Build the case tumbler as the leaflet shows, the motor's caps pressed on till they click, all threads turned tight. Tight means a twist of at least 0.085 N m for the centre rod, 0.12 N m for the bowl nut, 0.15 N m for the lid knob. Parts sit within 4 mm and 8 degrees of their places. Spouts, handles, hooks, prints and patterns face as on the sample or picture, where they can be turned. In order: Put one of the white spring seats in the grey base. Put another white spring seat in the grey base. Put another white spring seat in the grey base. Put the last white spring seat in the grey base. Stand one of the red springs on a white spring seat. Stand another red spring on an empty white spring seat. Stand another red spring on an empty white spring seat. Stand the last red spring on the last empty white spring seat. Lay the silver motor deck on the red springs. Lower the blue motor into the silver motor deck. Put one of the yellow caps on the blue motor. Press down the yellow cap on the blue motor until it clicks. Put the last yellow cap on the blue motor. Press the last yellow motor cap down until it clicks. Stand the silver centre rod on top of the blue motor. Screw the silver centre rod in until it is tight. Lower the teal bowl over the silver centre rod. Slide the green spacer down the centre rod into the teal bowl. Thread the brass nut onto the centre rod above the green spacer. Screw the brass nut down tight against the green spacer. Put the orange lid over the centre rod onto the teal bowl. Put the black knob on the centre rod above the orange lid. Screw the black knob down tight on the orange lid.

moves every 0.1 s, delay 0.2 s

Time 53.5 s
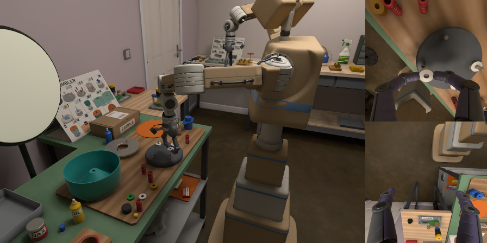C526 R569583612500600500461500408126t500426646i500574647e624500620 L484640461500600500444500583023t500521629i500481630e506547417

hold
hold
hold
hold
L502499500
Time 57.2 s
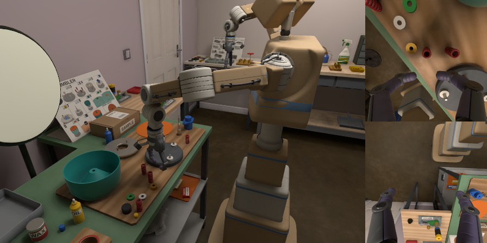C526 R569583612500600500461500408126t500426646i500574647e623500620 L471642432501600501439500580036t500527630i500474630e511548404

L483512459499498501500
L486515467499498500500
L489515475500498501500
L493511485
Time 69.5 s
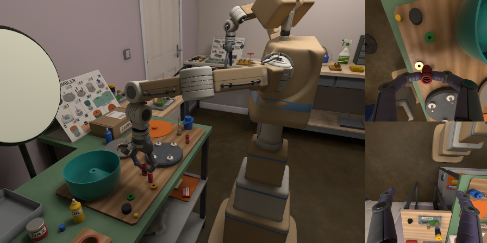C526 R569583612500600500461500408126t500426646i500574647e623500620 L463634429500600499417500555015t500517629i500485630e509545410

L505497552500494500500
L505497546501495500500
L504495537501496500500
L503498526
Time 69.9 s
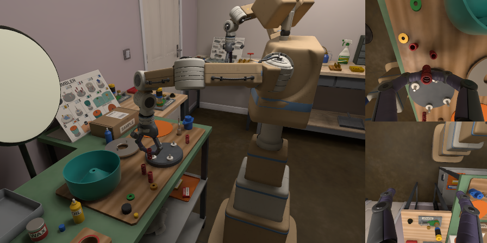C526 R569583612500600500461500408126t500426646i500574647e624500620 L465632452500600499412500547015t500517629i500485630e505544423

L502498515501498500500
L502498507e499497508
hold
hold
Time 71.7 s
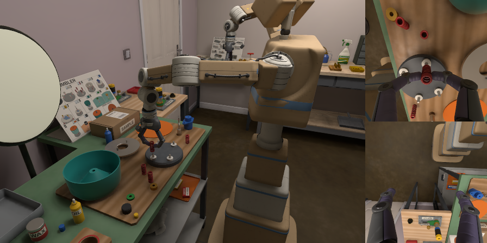C526 R569583612500600500461500408126t500426646i500574647e623500621 L465635462500600499410500544015t500517629i500485630e503545430

L502511499
L501509500
L501506500
hold
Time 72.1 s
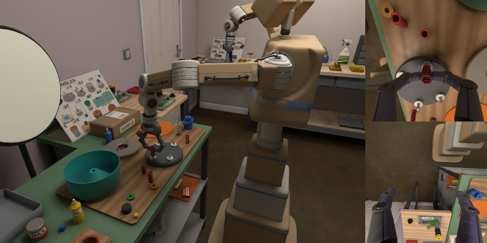C526 R569583612500600500461500408126t500426646i500574647e623500621 L465641462500600499410500544015t500517629i500485630e503548430

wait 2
Lt500498499i500504498
Lt500499500i500501500
L501499500500501500500t500502500i500498500
L501498500t500504500i500496500
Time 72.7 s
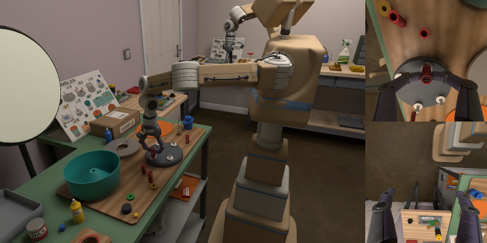C526 R569583612500600500461500408126t500426646i500574647e623500621 L465641462500600499410500544016t500518630i500485630e503549430

L502493499t500506500i500493500
L502485498t500505500i500494500
L502475493500498500500t500502500i500496500
L501470486500496500500
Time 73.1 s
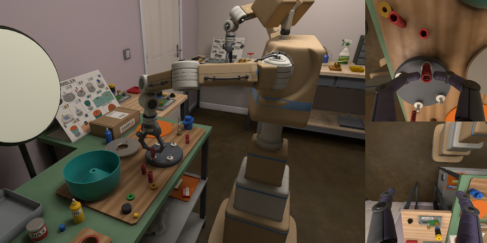C526 R569583612500600500461500408126t500426646i500574647e623500621 L465639462500600499411500545027t500523630i500479631e503547430

L502484472500493500500
L502503460500489500500
L501512455500488500500
L502514458500489500500
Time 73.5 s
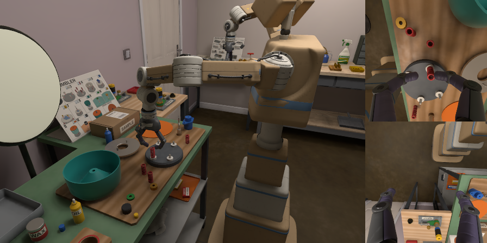C526 R570583612500600500461500408126t500426646i500574647e623500621 L465633451500600499406500535029t500523630i500478631e505544420

L502512465500490500500
L502509472500492500500
L502506481500495500500
L502504488500497500500
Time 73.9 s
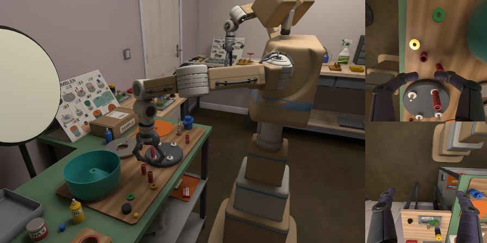C526 R569583612500600500461500408126t500426646i500574647e623500621 L465638435500600500402500520029t500523630i500478631e508547410

hold
L501499499
hold
hold
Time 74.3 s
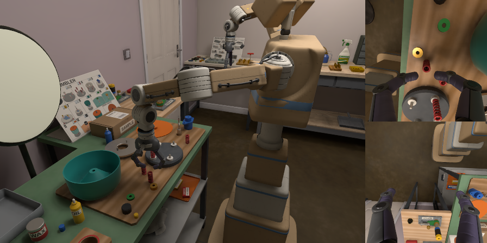C526 R569583612500600500461500408126t500426646i500574647e623500621 L466640432500600500402500518029t500523630i500478631e509548408

hold
hold
hold
L502498501
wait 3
L501506500
L501514500
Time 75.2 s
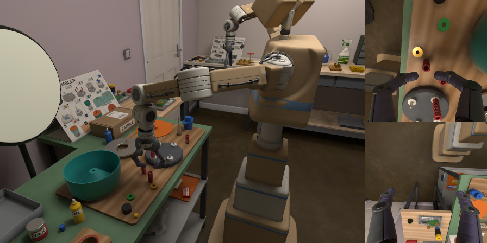C526 R569583612500600500461500408126t500426646i500574647e623500621 L466640432500600500402500518029t500523630i500478631e509548408

L501518500
L501520500
L502516500
L502510500t500493501i500505500
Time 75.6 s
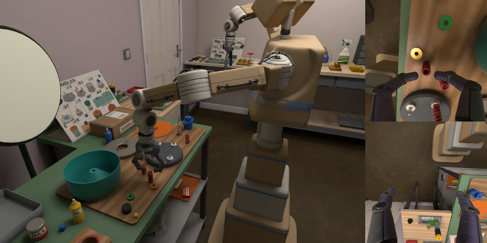C526 R569583612500600500461500408126t500426646i500574647e623500621 L466647432500600500402500518029t500523630i500478631e508552411

hold
L501500500t500494500i500505500
Li500505500
Lt500503499i500501499
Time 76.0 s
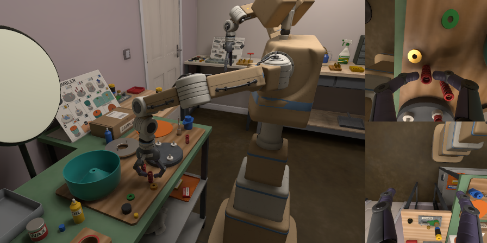C526 R569583612500600500461500408126t500426646i500574647e623500621 L466651432500600500402500518020t500517631i500481631e508554411

Lt500501499i500503498
Lt500498498i500506497
Lt500496498i500507497
L502497500500501500500
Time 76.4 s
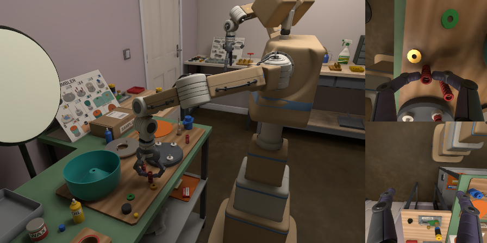C526 R569583612500600500461500408126t500426646i500574647e623500621 L465651432500600500402500518019t500519630i500483630e508554411

L502491500t500495498i500507497
L503484502500501500500
L508475511500504500500
L514470520500509500500t500495498
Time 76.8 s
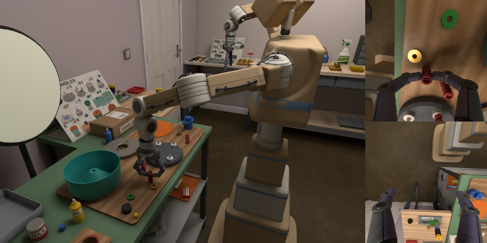C526 R569583612500600500461500408126t500426646i500574647e623500621 L466649432500600500402500519016t500518629i500485629e508552410

L519470528500513500500e500480503
L523476534500515500500e497483507
L524482536499516500500
L524487536500516499500
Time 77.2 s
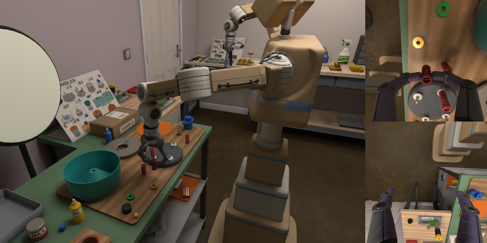C526 R569583612500600500461500408126t500426646i500574647e623499621 L472638442500600500406500533016t500517630i500485630e509545410

L522494531500514499500e495490517
L518497525500512500500
L513499517500508499500
L508499511501505499500
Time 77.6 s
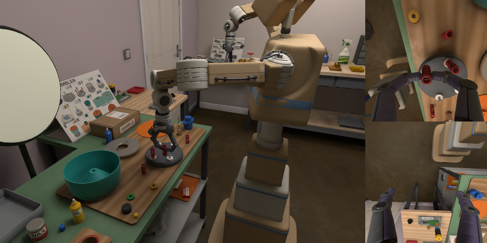C526 R569583612500600500461500408126t500426646i500574647e623500620 L481634456499600499415500553016t500517630i500485630e507541416

L505500505
hold
hold
hold
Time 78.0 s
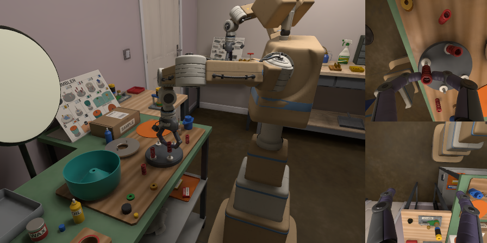C526 R569583612500600500461500408126t500426646i500574647e623500620 L484634460500600500419500559016t500517630i500485630e506541417

hold
hold
L500499499
hold
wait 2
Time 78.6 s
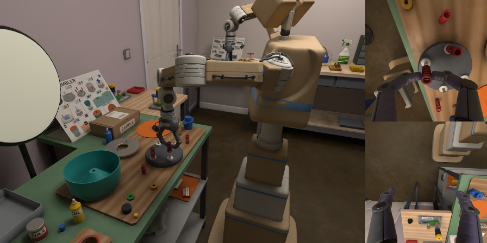C526 R569583612500600500461500408126t500426646i500574647e623500620 L484634460500600500419500559016t500517630i500485630e506541417

L501503499
L501507498
L501507498
L501507499
L501509499
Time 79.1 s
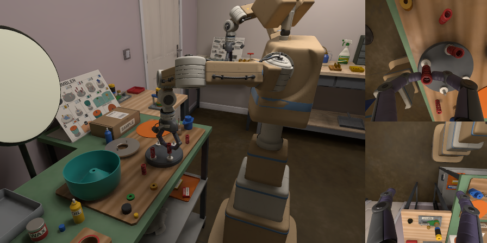C526 R569583612500600500461500408126t500426646i500574647e623500620 L483636460500600500419500559016t500517630i500485630e506543417

L501510499500501501500
L501508500
L501504500500500500500
L501501500
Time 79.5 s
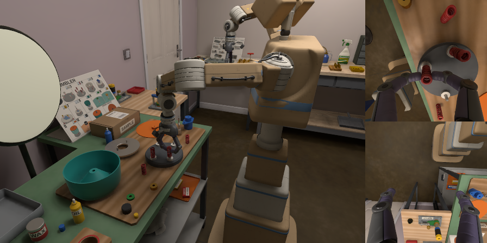C526 R569583612500600500461500408126t500426646i500574647e623500620 L483641460500600500419500559016t500517630i500485630e506545418

hold
hold
Lt500496498i500505498
Lt500499499i500502499
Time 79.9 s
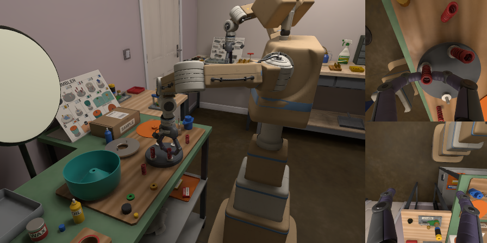C526 R569583612500600500461500408126t500426646i500574647e623500620 L483642460500600500419500559016t500517630i500485630e505546418

Lt500501500i500499500
L501498499500501500500t500503500i500497500
L501492499t500505501i500495500
L500485499t500504500
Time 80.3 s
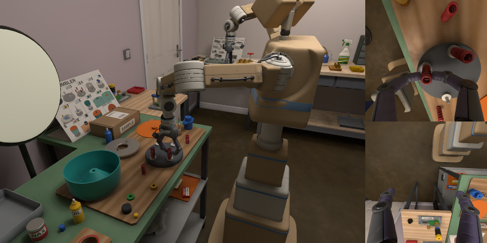C526 R569583612500600500461500408126t500426646i500574647e623500620 L483642460500600500419500559018t500518630i500484630e506546418

L493477495500499500500
L483473489500497500500
L472480482500496500500i500499500
L465493478500496500500
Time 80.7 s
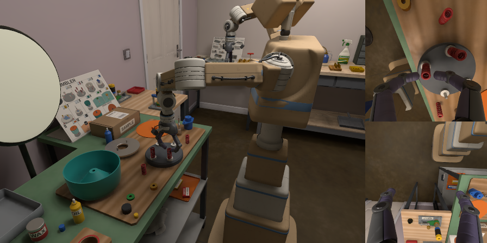C526 R569583612500600500461500408126t500426646i500574647e623500620 L481634458500600500419500559027t500523630i500479630e506541417

L463504477499496500500
L465512479499496501500
L473515483500496501500
L481515487500497501500i500499500
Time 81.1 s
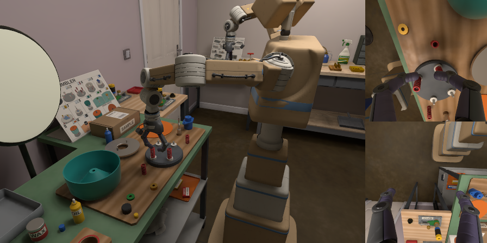C526 R569583612500600500461500408126t500426646i500574647e623500620 L466633449501600500416501554028t500523630i500479630e505543421

L488512492
L493507496
L498503498
hold
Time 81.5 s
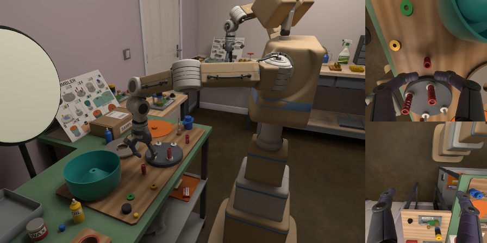C526 R569583612500600500461500408126t500426646i500574647e624500620 L457639444501600500414501551028t500523630i500478630e504547426

hold
hold
hold
hold
L502498500500499500500
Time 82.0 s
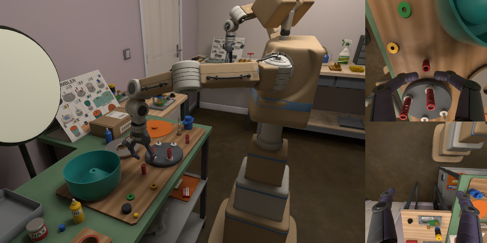C526 R569583612500600500461500408126t500426646i500574647e624500620 L457640444500600500414500551028t500523630i500478630e504548426

hold
hold
hold
L502506500
L502514500
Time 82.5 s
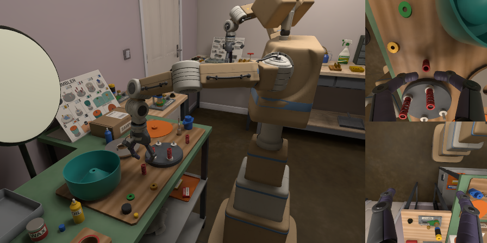C526 R569583612500600500461500408126t500426646i500574647e623500620 L457640444500600500413500550028t500523630i500478630e504548426

L502519500
L502520500
L502515500
L502509499t500495500i500504500
